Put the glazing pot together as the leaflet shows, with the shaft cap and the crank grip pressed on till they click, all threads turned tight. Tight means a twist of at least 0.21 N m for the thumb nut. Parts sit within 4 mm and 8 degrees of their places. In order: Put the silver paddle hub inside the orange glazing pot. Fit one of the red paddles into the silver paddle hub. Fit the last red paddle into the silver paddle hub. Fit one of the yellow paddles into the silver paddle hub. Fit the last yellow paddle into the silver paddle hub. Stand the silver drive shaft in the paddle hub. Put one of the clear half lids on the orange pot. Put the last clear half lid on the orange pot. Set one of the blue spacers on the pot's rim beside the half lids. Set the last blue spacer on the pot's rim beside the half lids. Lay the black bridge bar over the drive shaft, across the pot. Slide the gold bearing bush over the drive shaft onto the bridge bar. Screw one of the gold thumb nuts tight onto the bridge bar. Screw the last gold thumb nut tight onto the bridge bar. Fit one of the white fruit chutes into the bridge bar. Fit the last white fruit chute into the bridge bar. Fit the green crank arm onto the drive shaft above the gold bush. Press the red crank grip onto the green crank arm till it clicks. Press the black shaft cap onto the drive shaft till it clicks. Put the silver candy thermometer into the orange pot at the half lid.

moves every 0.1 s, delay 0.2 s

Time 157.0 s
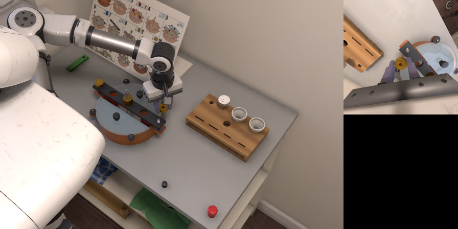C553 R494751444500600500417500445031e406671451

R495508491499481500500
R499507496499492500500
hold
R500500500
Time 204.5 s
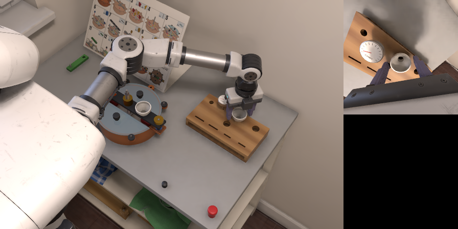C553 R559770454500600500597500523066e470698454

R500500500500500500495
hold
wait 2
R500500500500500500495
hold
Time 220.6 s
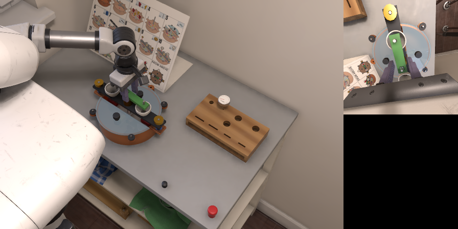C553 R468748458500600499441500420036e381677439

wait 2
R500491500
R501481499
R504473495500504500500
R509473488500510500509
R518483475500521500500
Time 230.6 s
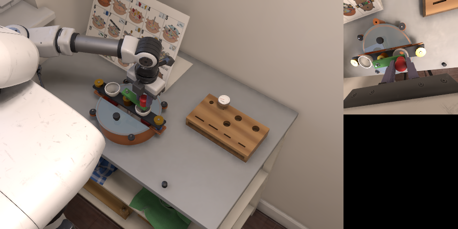C553 R480745449484598512578520441028e400684453

R500507499506500508500e522479503
R500507499505500506500e518481501
R500508500504500504500e514489501
R500510501502500504500
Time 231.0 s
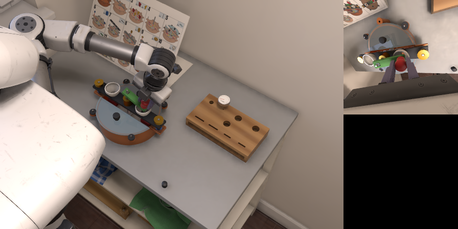C553 R480747449473594521575534443028e409677454

R498511501501500503500
R497513502501500502500
R497514502501500501500
R497515503500500501500
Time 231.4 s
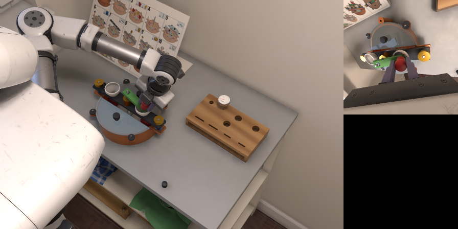C553 R480749449469592524573539445028e413675455

R497514502
R497513502499500500500
hold
hold
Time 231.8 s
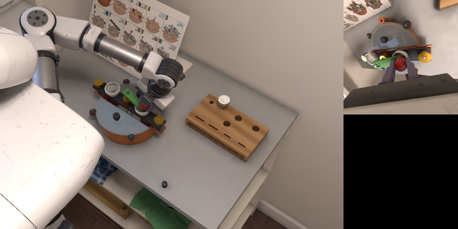C553 R480749449467591525573542445028e415675455

hold
hold
hold
hold
hold
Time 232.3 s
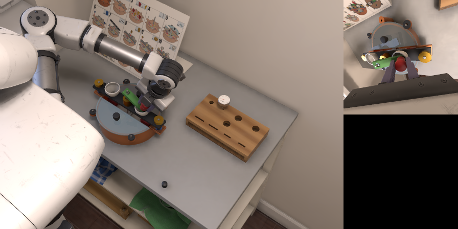C553 R480749449467591526572542445028e415675455

R499508502497499498500
R500503501496499497500
R500498500494500494500
R499494500493500492500
R499491501491500489500
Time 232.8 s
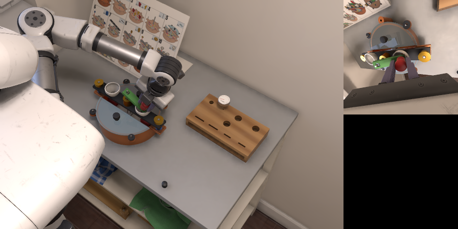C553 R480748449472594520575534443028e411675454

R499489501490500487500
R498489502491500487500
R498491501492500488500
R499495501
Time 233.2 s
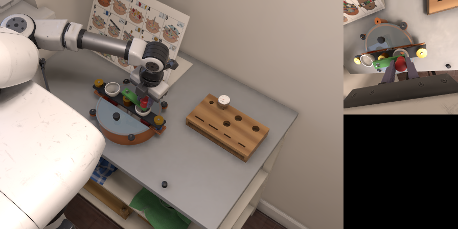C553 R480744449487599509579516441028e398680451

hold
hold
R500500500500500500500
hold
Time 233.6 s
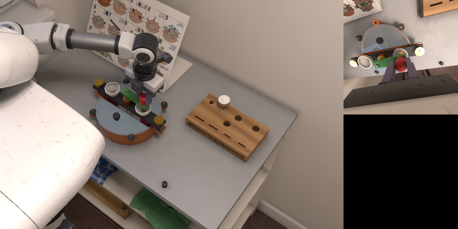C553 R480743449493600505580509440028e394682449

hold
hold
R500503499502500502500
R500504499503500504514
hold
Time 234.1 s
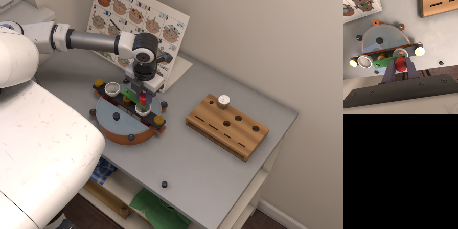C553 R480743449493600505580509440028e394682449

R501501500
hold
hold
hold
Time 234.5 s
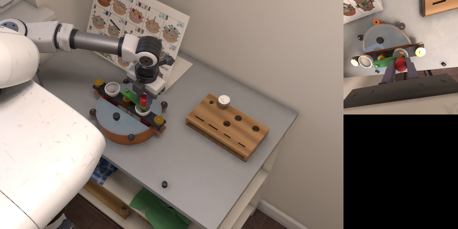C553 R480744449490599508579513440041e396681450

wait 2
R500491500
R500481499
R502475493
R505477484499500500491
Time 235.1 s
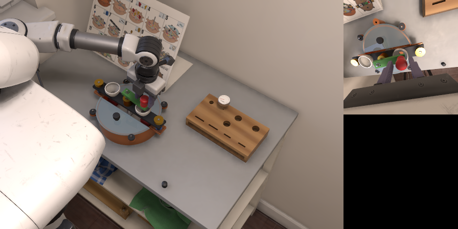C553 R480742449490599508579513440042e396679450

R509493469497500500500
R513511457495500499500
R515525451495500499500
R515529452495500499500
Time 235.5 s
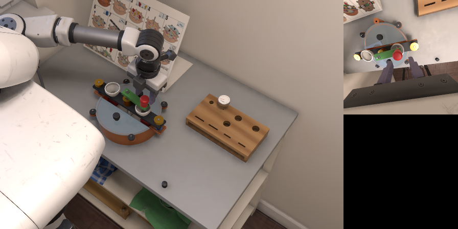C553 R482736441490599506579512440042e400677451

R514531452495500499500
R514532452495500499500
R514533453495500499500
R514533455495499499500
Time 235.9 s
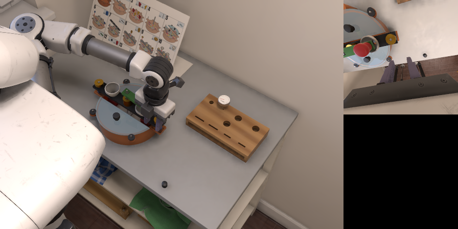C553 R488748421491600499579507440033e413682456

R512534458495499499500
R511534463496500499500
R508534470
R507532478498500500500
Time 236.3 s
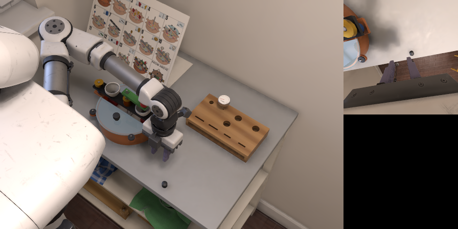C553 R494761403492599493580502440033e428690460

R504526487
R502518494
R500509498
R500503500
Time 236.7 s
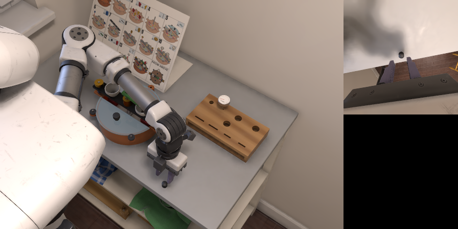C553 R496773396492599491580501440033e437696461

hold
hold
hold
R500508500
R500517500
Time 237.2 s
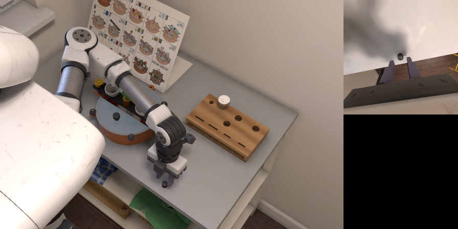C553 R496775395492599491580501440033e437697461

R500521500
R500517501
R500510500500500499500
hold
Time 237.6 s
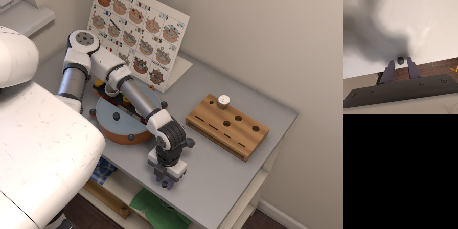C553 R496782395492599490580501440033e438700461

hold
R500500500500500500467
hold
hold
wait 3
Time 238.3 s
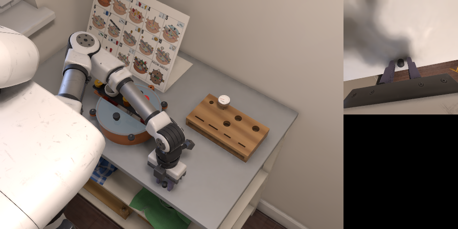C553 R496783395493599490580500440033e437701461

hold
hold
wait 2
R500491501
R499480502
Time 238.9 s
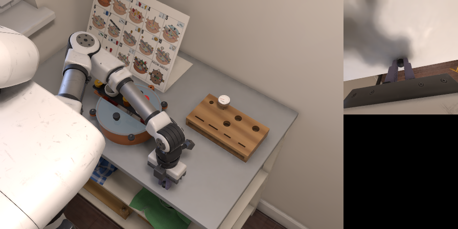C553 R496782395493599490580500440017e437701461

R494465507500499500500e481481500
R488456513e469476498
R481456521500498500500
R476461529500498500500
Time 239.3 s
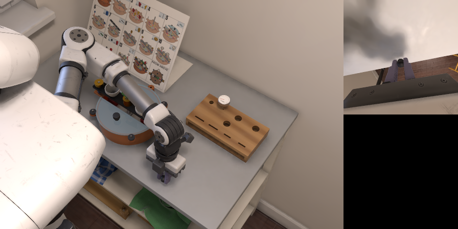C553 R494770398493599490581500441017e431694461

R471468535500497501500
R469472538500497501500
R469476541500496501500
R471477543500496500500
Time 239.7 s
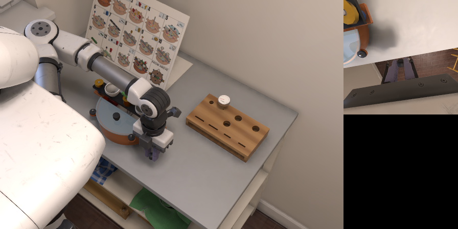C553 R483756411493599490583500444017e407686455

R475477545500496500500
R478477546500497501500
R483477548500497501500
R486477549501497500500
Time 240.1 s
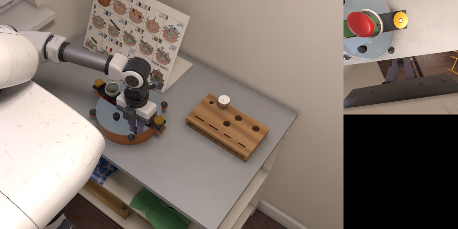C553 R471746431493599489586500448017e387683445

R489478550501496500500
R490481550501496501500
R492489547500497501500
R493497540500498500500
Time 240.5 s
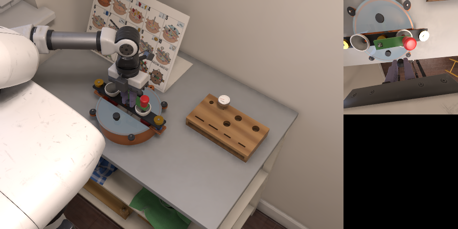C553 R467737451494599489588500453017e382681441

R496506526501498500500
R498511512
R500509503
hold
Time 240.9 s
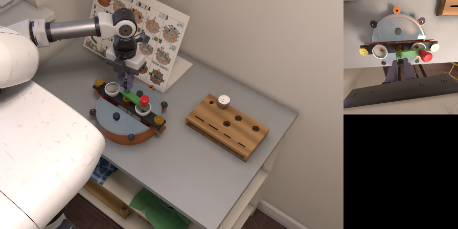C553 R465739460494599489589501455017e382683442

hold
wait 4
R500502499
R500504499
R500506499
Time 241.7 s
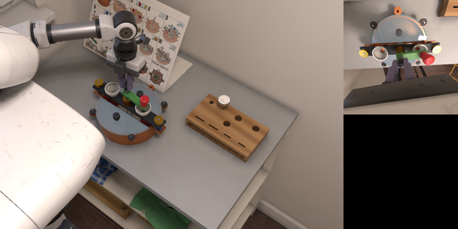C553 R465741460494599490589501455017e382683442

R500507500
R500509500
R500509500
R500506500
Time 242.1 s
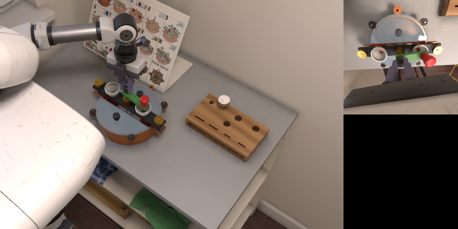C553 R465743460494599490589501455017e382685442

hold
hold
R500503500
R500506500
R500509500
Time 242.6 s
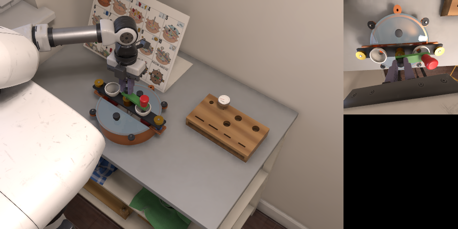C553 R465744460494599490589501455017e382685443

R500512500
R500514500500500499500
R500516500
R500516500
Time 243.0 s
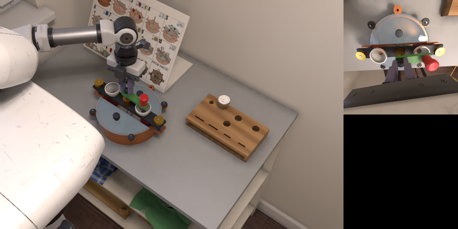C553 R465745460494599490589501455017e382686443

hold
hold
R500512500
R500509500
R500505500
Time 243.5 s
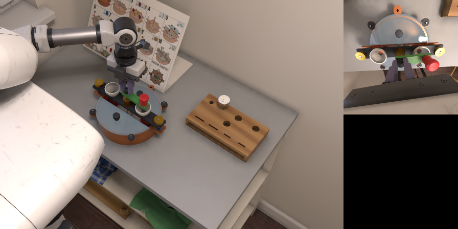C553 R465745460495599491589501455017e382686443

R500501499
R500498499
R500496500
R500495500
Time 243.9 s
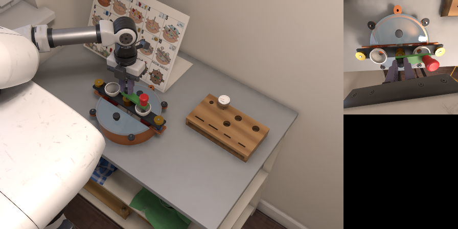C553 R465745460494599490589501455017e382686442

hold
hold
hold
R501502500
R501503500500500500514
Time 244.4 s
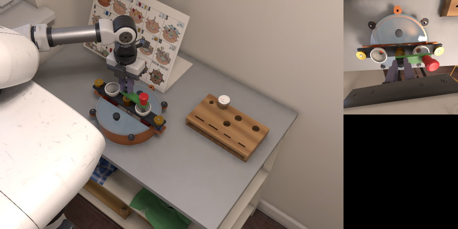C553 R465744460495599490589500455017e382685442

R500503500
hold
hold
hold
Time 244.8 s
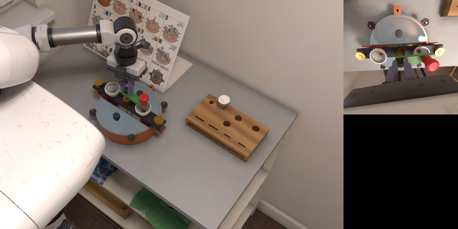C553 R465745460494599490589501455017e382686442

hold
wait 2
R500491500
R503482500
R513476500501501500500
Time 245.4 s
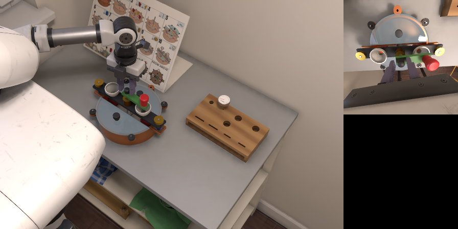C553 R465744460495599490589500455031e382685442

R527478501501502499525
R542488502501503499500
R551499503502503499500
R556507502502503499500
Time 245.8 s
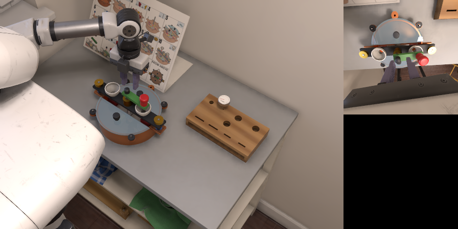C553 R475735460495600491588500453031e390681447

R556509502502503498500
R556511502502504498500
R556511503502504498500
R556511503502503499500
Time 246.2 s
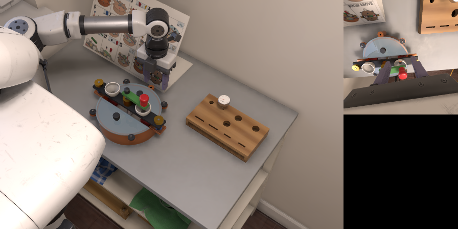C553 R494738461496600494586500449056e410682456

R555510503502503499500
R555511502502504498500
R556511502502504498500
R555513503503503498500
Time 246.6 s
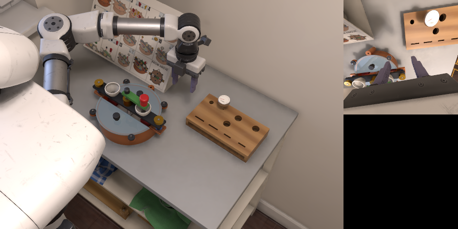C553 R517742463497600496584500445056e431684460

R553514503503503498500
R544518503502503499500
R535520502501502499500
R521519502501501499500
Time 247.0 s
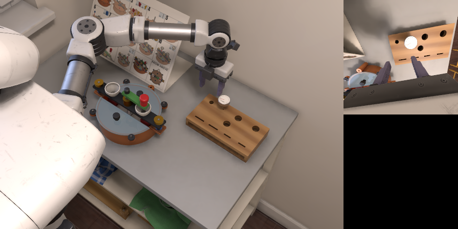C553 R541748464499600499581500441056e452688459

R510515501
R503509501
hold
R500500500
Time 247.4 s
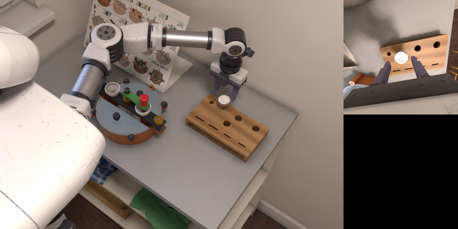C553 R546755464500600500580500440056e457691458

hold
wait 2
R500505499500500499500
R500510499500500497500
R499517499
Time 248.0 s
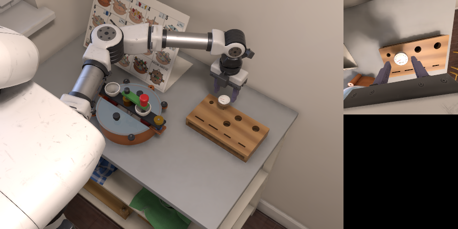C553 R547755464500600500580500440056e457692458

R499519500
R500517499
R501511500
R500506500
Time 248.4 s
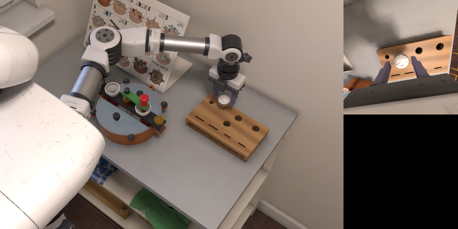C553 R546762464503600500580498440056e455695458

R500502500
hold
R500500500500500500495
hold
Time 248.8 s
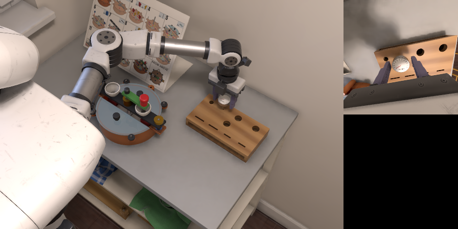C553 R546764464503600500580498440056e456696458

R500500500
R500500500500500500495
hold
R500500500500500500495
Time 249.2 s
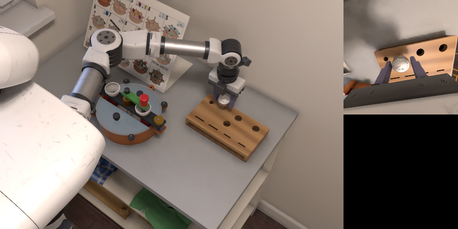C553 R546764464503600500580498440047e456696458

hold
R500500500500500500495
hold
R500500500500500500495
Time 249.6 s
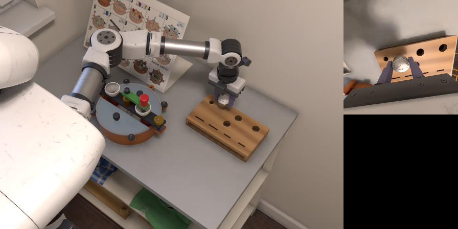C553 R546764464503600500580498440041e456696459

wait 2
R500490500
R499479500
R497465501
R491458503
R476459508
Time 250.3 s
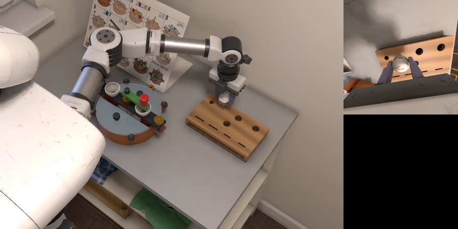C553 R546758464503600500580498440041e455692458

R462467512
R451476516
R448481517499499501500
R447484518
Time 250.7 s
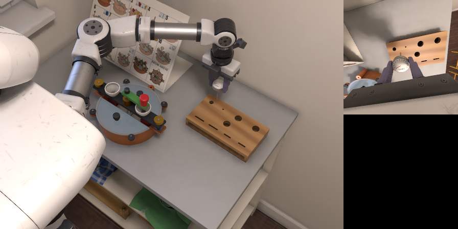C553 R535743467503600500580498440041e442685459

R447485517
R447485518500500501500
R447485517500499502500
R447485518
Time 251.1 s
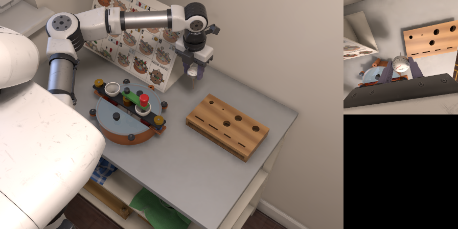C553 R511736475502600500581498441041e422682458

R448487517
R452494516
R459502513500500501500
R474510509
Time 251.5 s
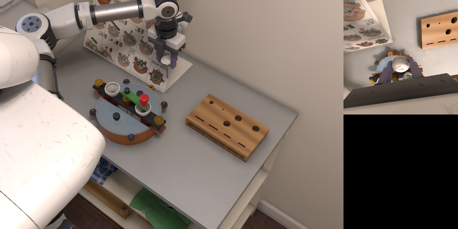C553 R493731481501600500581499441041e405680454

R488512504
R497509501
hold
hold
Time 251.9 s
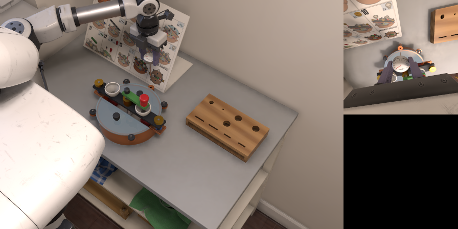C553 R483735484500600500581500441041e399682452

hold
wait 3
R500507500
R501514500499499501500
R501524500
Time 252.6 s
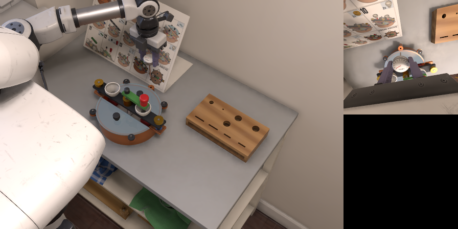C553 R483736484500600500581500441041e399683452

R500528500
R500526500
R500519500
R500513500
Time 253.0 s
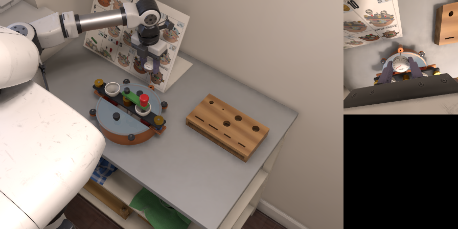C553 R483747484499600499582500442041e400687453

R500509500
hold
hold
R500500500
